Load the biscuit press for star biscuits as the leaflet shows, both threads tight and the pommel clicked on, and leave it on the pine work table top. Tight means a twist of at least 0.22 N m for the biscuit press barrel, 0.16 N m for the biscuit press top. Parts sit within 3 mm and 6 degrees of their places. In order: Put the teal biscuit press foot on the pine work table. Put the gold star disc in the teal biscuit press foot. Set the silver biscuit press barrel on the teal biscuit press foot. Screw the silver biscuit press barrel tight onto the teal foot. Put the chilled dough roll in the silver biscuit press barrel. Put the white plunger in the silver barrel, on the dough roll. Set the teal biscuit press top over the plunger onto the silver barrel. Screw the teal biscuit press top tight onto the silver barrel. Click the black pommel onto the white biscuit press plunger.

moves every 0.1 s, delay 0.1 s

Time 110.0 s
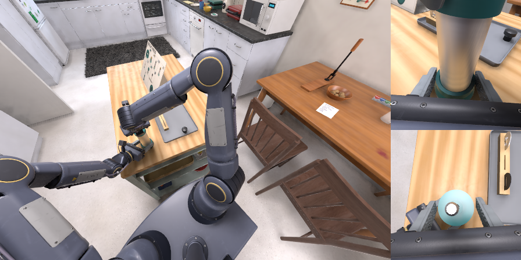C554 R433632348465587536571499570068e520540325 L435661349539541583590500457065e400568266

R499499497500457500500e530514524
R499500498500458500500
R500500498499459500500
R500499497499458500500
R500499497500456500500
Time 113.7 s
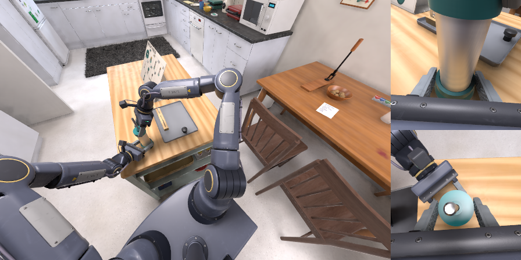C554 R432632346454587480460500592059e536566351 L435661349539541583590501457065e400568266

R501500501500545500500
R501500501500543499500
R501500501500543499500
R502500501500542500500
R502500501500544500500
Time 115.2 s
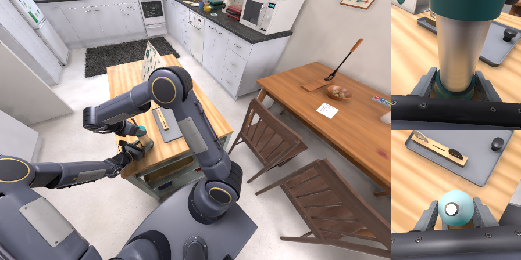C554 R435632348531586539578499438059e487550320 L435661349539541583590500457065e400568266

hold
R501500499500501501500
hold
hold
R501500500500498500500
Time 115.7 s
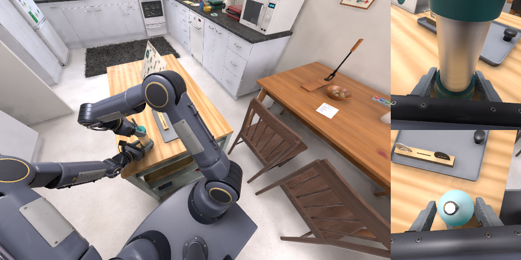C554 R435633348536587535570500429068e486551320 L435661349539541583590500457065e400568266

R500499500500488500500
R500499500500476500500
R499499501500462500500
R498499501500453500500
R498499500500447500500
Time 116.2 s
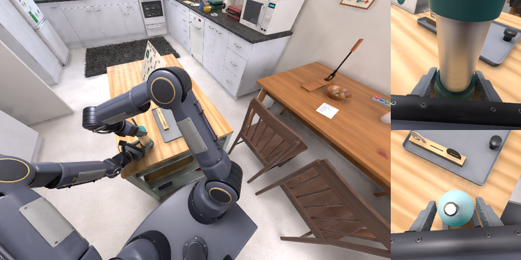C554 R435633349519587546593500462068e495545320 L435661349539541583590500457065e400568266

R498499499500447500500
R498499499500447501500
R498499498500448501500
R499499498500449500500
R499500497500452500500
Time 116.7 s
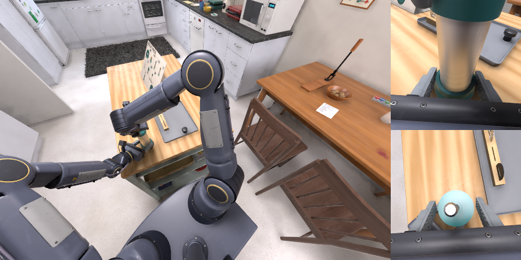C554 R433633348478587545589500545068e513540323 L435661349539541583590500457065e400568266

R499500497500454500500
R499499498500457500500e530517526
R499499498500458500500
R499499498499459500500
R500499497499457500500
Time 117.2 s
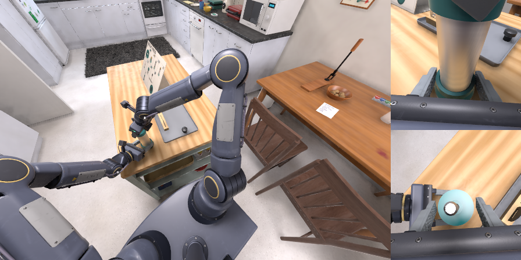C554 R433633347453587515530499595068e530545333 L435661349539541583590500457065e400568266

R500500497500455500500
R501500496500451501500
R501500496500447501500
R502500497500446500500
R502500497500446500500
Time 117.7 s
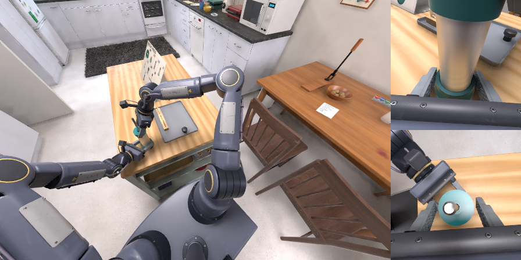C554 R433632346457586474449500586068e535569353 L435661349539541583590500457065e400568266

R502500496500446500500
R502500496501447500500
R503500497501447500500
R503500498501451499500
R502500499501459499500
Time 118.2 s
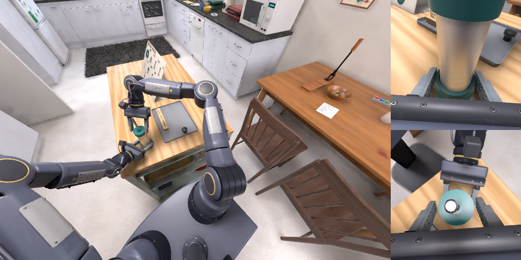C554 R434632345495586449400499508068e513586358 L435661349539541583590500457065e400568266

R501500499501472499500
R501499499501486500500
R501499499
R500499499501500500500
R500500499
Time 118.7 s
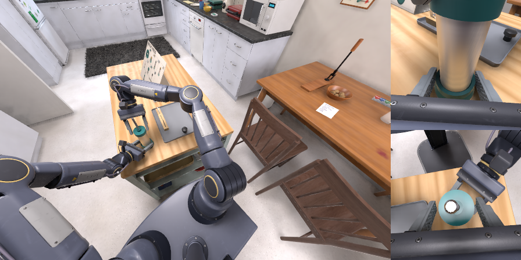C554 R435632345517586452406499466068e501588356 L435661349539541583590500457065e400568266

R500500499501500500460
R501499499500500500460
R501499499500500500460
hold
hold
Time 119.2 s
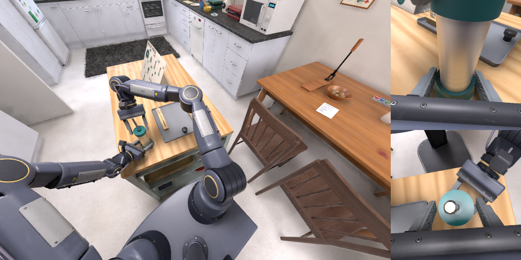C554 R435632345517586452406500466068e501588355 L435661349539541583590500457065e400568266

R500499499500500500490
R500499499500507500490
R499499499501518500490
R499499499501531500500
R499499499500542500500
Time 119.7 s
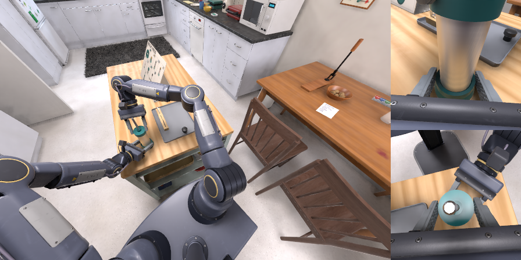C554 R434633345511587451403500477059e504588356 L435661349539541583590500457065e400568266

R498499500500549500500
R498499500500551500500e548479500
R498499500500551500500
R498499501500550500500
R499499501500551500500
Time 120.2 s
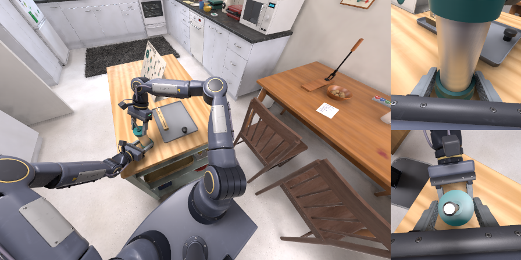C554 R433633345472587459417500556059e527579358 L435661349539541582590500457065e400568266

R499500501500550500500
R499500502500549500500
R500500502500548500500
R500500502500545499500
R501500501500544499500
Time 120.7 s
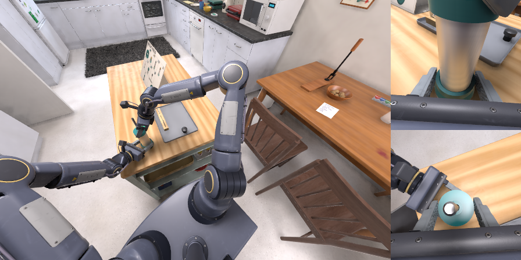C554 R432633347449586500500500600059e534552340 L435661349539541583590501457065e400568266

R501500501500542500500
R501500501500536500500
R501499500500528500500
R502499500500524500500
R502499500500523500500
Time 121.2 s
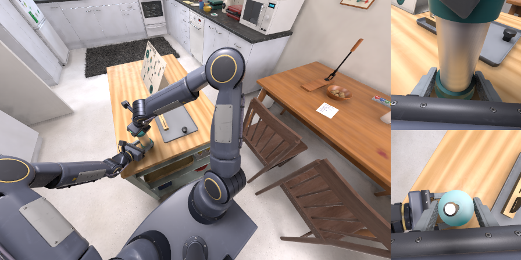C554 R433633348458586528555500584059e524542328 L435661349539540583590501457065e400568266

R501499500500522500500
R501499500500522500500
R501499500500515500500
hold
hold
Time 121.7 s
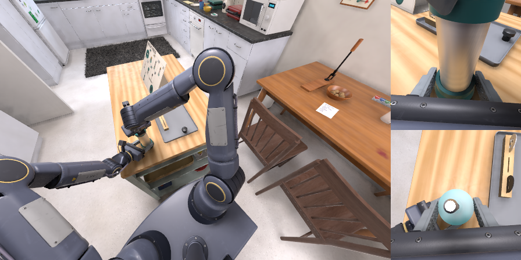C554 R433633348470586540580500560059e517540325 L435661349540541582590500456065e400568266

R501499500500502500515
R500499500500502500514
hold
hold
R501500499
hold
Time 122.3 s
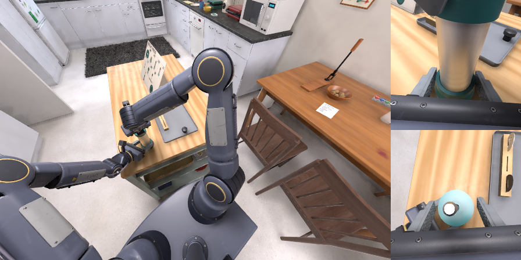C554 R433633348471587541581500559073e517540324 L435661349539541583590501457065e400568266

hold
hold
R504497493
R509493486
R516488478
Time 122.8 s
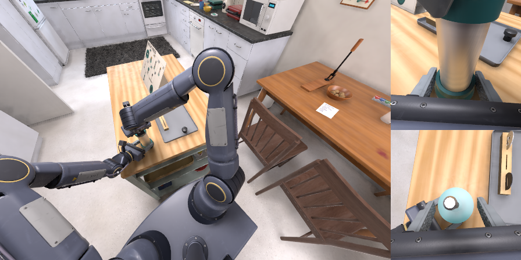C554 R435632346471587541581500558073e518539323 L435661349539541583590501457065e400568266

R520485473
R517484480
R512487492500501500476
R516495504499502499500
R526505515499504499500
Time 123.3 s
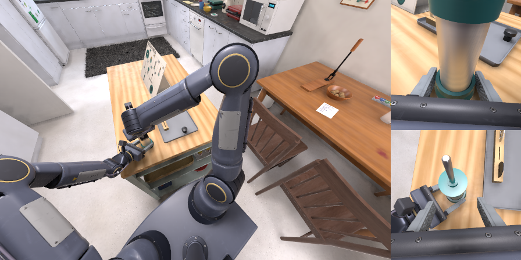C554 R442626339471586541582500558073e526535317 L435661349539541583590501457065e400568267

R538514524499506499500
R547520529499507499500
R553523533499508499500
R554524534499508499500
R553523533498508499500
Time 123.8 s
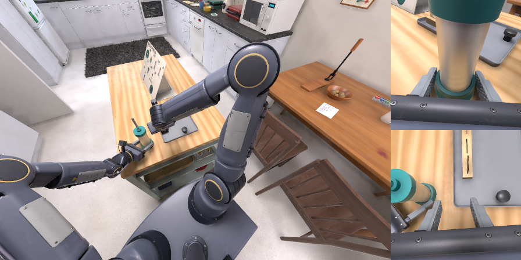C554 R464635353477588542588500548049e536534315 L435661349539541583590501457065e400568266

R554524533498508499500
R547521528499507500500
R540520523499506500500
R525517515500504499500
R512516507
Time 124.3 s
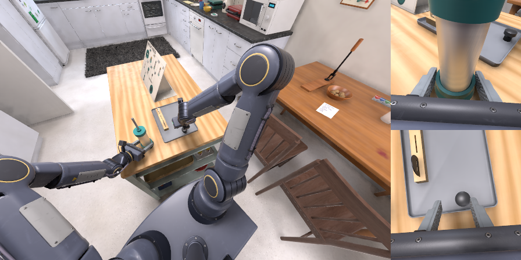C554 R488646368483589542593501537049e542535315 L435661349539541583590501457065e400568266

R503509501
hold
R500499499500501500500
hold
hold
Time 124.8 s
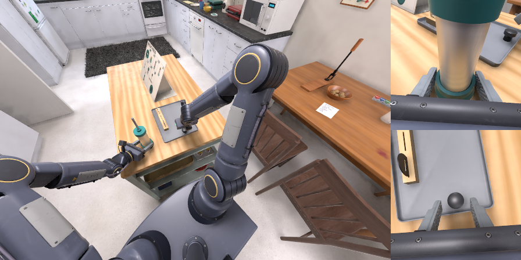C554 R489650369484589542593500536049e541536318 L435661349539541583590501457065e400568266

R499504501500500500497
R498511502
R498517504500500500507
R498519504
R498518504
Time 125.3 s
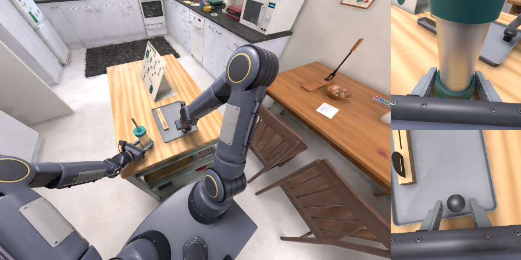C554 R488656370484589542593500536046e537539324 L435661349539541583590501457065e400568266

R499514503
R500508502
R500502500
hold
hold
hold
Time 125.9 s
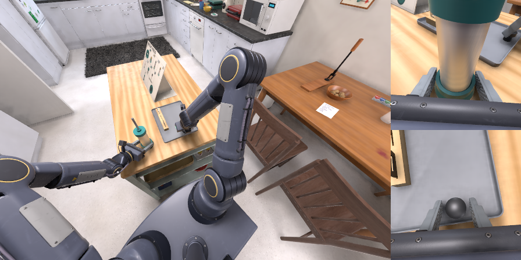C554 R488660371484589542593500536046e534541328 L435661349539541583590501457065e400568266

hold
R500499499501500500460
R500499499501500500460
R500499499500500500460
R500500499500500500460
R500500499500500500490
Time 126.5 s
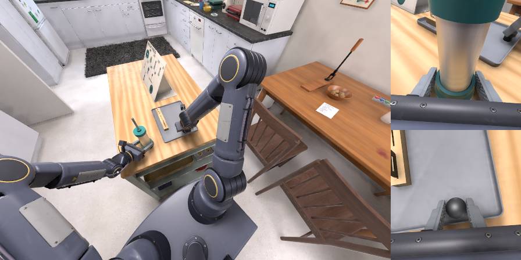C554 R488660371484589542593500535035e534541328 L435661349539541583590501457065e400568266

R500500498500500500490
R500500499500500500490
hold
hold
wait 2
R501493499
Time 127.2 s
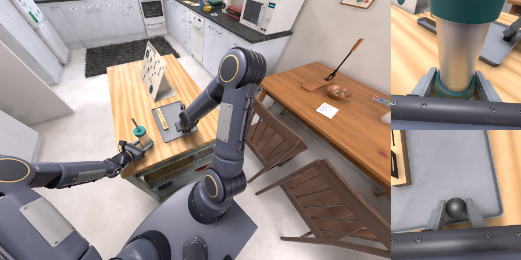C554 R488660372484589543593500536034e534542328 L435661349539541583590501457065e400568266

R500484499
R499470498500499500500
R495458497500498500500
R483452492500494501500
R470452487500490500500
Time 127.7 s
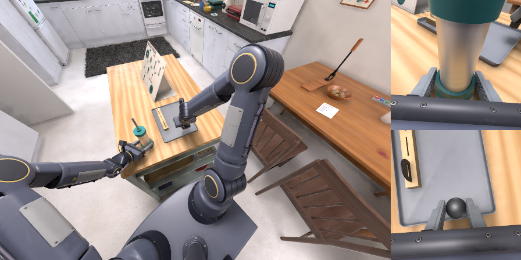C554 R485644370482589542592500539034e541535316 L435661349539541583590501457065e400568266

R461455483500486500500
R457456481500485500500
R457456480500485500500
R456456480500484500500
R456456480500484500500
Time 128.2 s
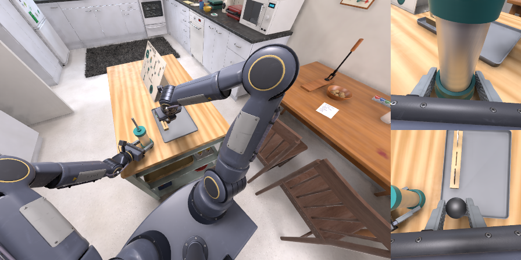C554 R466624362474589537581499559034e543533311 L435661349539541583590501457065e400568266

R456456480500484500500
R456456480500485501500
R458458480499485501500
R461461482500486500500
R466468484500488500500
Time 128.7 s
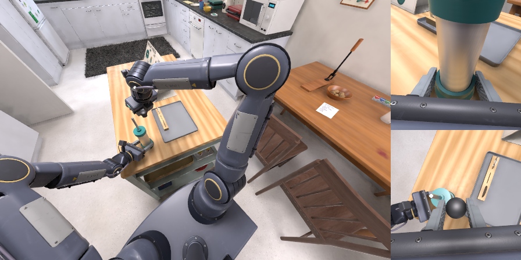C554 R441599351464589527559500581034e537534315 L435661349539541583590501457065e400568266

R473483487500491500500
R482498491500493501500
R491510495
R497513498
R500509499
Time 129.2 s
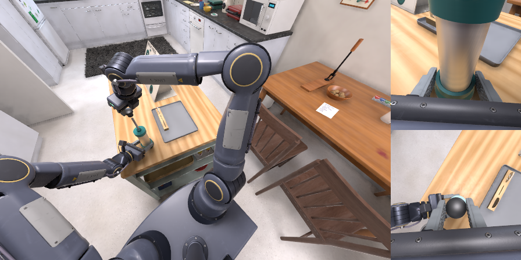C554 R433598348461589523550500586034e532536318 L435661349539541583590501457065e400568266

hold
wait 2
R500501499
R500502499
R500504499
R501505499
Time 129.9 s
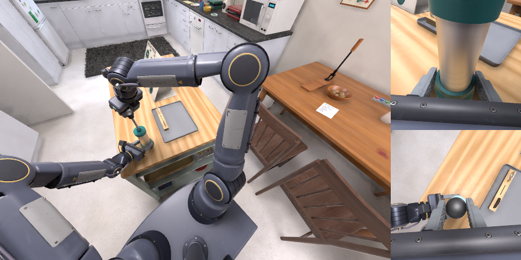C554 R432600348461589523551500586034e532536319 L435661349539541583590501457065e400568266

R501505499
R501505499
R500505499
R500505499
R501505499
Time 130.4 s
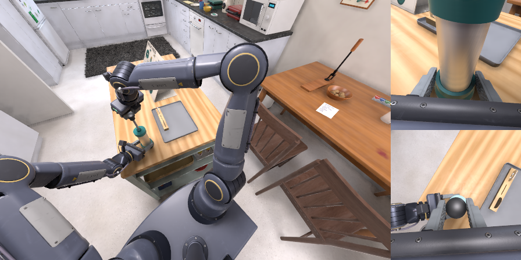C554 R432603348461589523551500586034e531536319 L435661349539541583590501457065e400568266

R501505499
R501505499
R500504499
R500504499
hold
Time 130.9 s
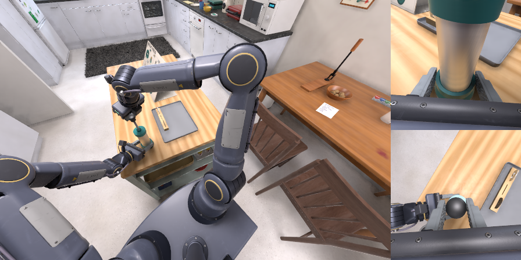C554 R432605348460589523551500586035e531536320 L435661349539541583590501457065e400568267

hold
R500499499500500500500
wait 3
R501500499500500500522 L500499499500500499523
hold
hold
R500499499
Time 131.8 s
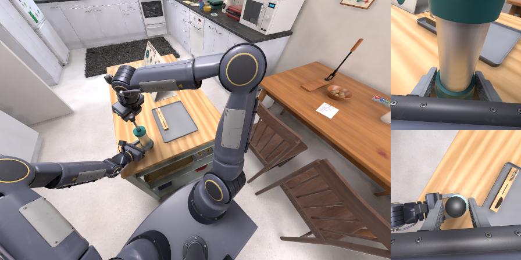C554 R433605348461589523551500586050e531536320 L435661349539540583590500457065e400568266

hold
hold
hold
hold
hold
R501497499 L499499495
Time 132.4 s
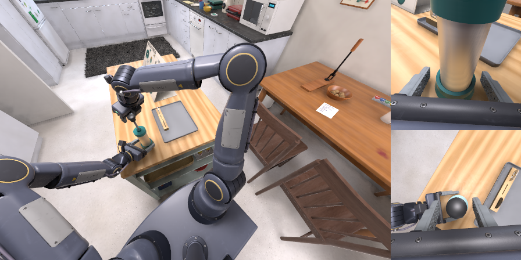C554 R432605348461589523551500586056e531536320 L435661349539540583590500457088e400568266

R503493498 L496497489
R509486497 L490494478500500501500
R517480496500500500524 L486491468
R530480496 L484486462497500502500
R543484495 L483480461493500503500
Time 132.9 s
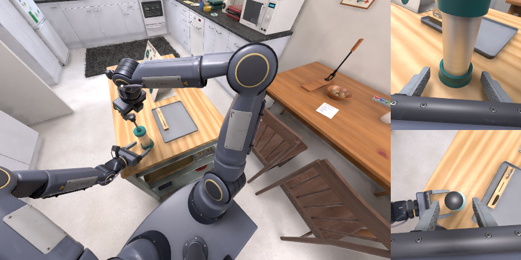C554 R439598347461589523551500586065e538534314 L429658337538542582590500457088e397562257

R548489496 L485474464491500504500
R545491496 L485471466489500505500
R535493497 L487475473490500505500
R522495498 L492484483493500503500
R512498499 L496492491496500501500
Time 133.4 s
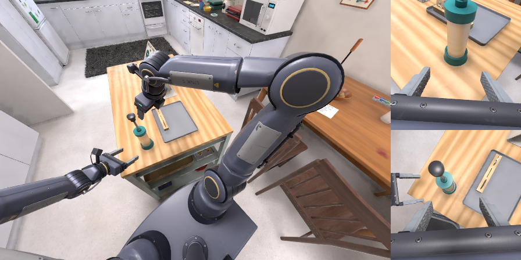C554 R458594345460589523551500586080e551531300 L422646323535556575591501458088e403547241

hold
L500498499
hold
hold
hold
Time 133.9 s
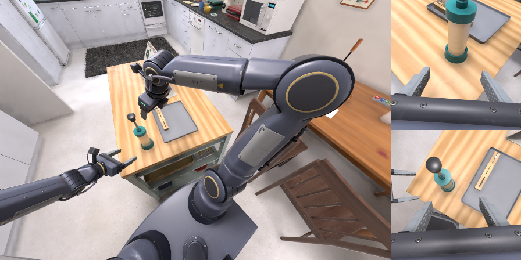C554 R460594345461589523551500586080e552531297 L422645321535558574591500458088e405544238

hold
hold
R501499500 L502500500
hold
hold
L500499499
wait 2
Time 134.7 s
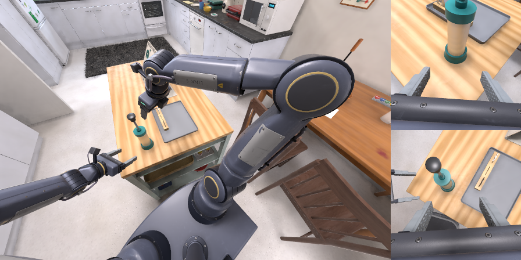C554 R460594345461589523551500586080e552531297 L422645321535558574591500458088e405544238

hold
hold
hold
R501500499
hold
